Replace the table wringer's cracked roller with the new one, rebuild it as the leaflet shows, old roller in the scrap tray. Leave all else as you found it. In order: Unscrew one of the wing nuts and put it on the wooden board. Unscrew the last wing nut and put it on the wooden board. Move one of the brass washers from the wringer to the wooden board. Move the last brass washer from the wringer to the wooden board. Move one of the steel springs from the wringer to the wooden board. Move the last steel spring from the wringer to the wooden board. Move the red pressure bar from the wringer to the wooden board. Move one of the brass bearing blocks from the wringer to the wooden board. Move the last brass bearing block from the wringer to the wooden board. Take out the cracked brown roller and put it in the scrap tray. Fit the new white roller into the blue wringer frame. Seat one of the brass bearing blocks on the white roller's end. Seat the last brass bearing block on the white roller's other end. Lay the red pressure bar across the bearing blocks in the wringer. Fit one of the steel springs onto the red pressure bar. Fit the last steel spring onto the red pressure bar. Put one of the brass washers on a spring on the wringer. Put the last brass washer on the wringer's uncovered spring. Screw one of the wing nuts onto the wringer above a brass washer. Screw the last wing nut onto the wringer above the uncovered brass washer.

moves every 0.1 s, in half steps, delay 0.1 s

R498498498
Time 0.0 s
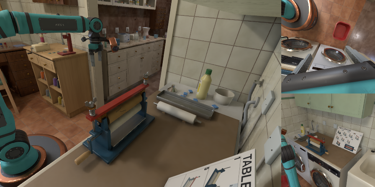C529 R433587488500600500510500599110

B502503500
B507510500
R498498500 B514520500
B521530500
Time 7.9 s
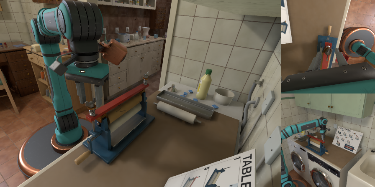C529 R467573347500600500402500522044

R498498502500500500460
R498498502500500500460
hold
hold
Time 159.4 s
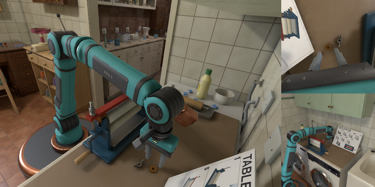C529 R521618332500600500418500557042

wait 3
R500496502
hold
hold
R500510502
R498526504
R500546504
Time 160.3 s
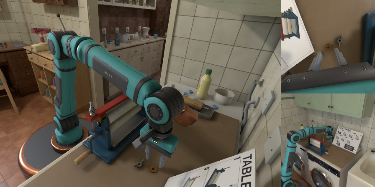C529 R521618332500600500418500557042

R498558504
R500556504
R498544502
hold
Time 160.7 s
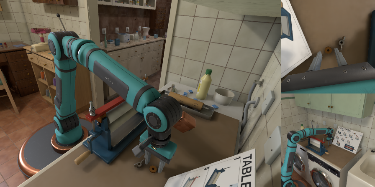C529 R522627332500600500418500557042

R498510502
hold
R500498502500498500460
R500498502500498500460
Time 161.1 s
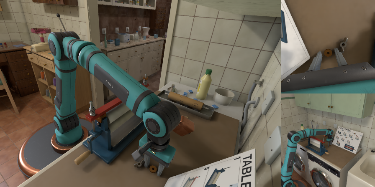C529 R521630332500600500418500557042

R500496502500500500461
hold
hold
hold
R498476502
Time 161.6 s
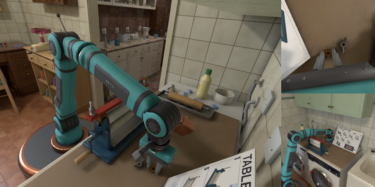C529 R522630332500600500418500557024

R496452502
R491414505
R481386508
R464370516
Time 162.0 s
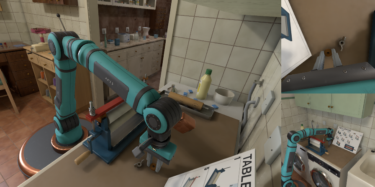C529 R521622332500600500418500557024

R447364520
R436366527
R430370528
R428370530
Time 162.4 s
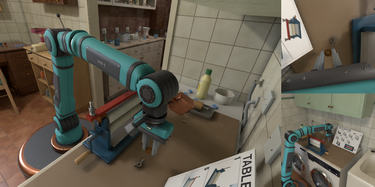C529 R514602335501600500418501557024

R428370530
R426370530
R426372530
R416380528
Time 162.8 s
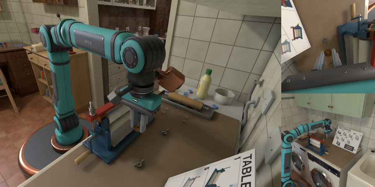C529 R502582339501600500418501557024

R406390531
R390414531
R375438534
R367468533
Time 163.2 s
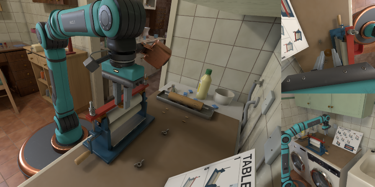C529 R488566343501600500418501557024

R370490531500500502500
R401516523
R440534515
R473536507
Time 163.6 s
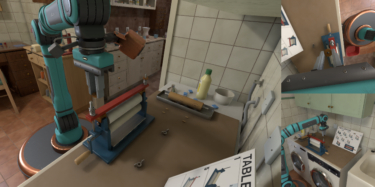C529 R469564347501600500418500557024

R492530503
R496518504
R498514504
hold
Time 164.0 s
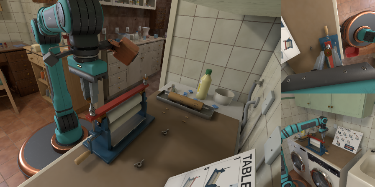C529 R467570347500600500418500557024

hold
hold
hold
R498510502
R498522502
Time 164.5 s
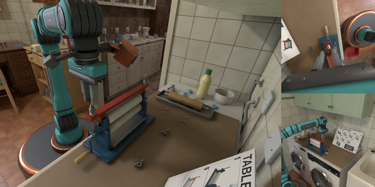C529 R467571347500600500418500557024

R498528504
R498526504
hold
hold
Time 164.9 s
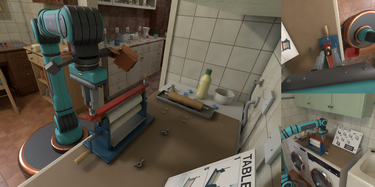C529 R467575347500600500418500557024

hold
hold
R498498502500500500518
hold
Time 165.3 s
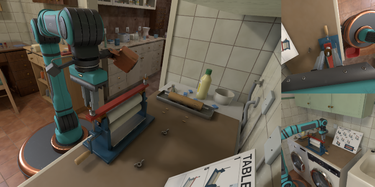C529 R467576347500600500418500557034

hold
hold
R498494504
R500474504
R505454505
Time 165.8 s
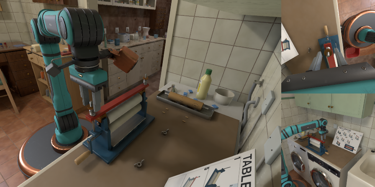C529 R467575347500600500418500557042

R536440516
R571442528500500500494
R608460543
R629478551
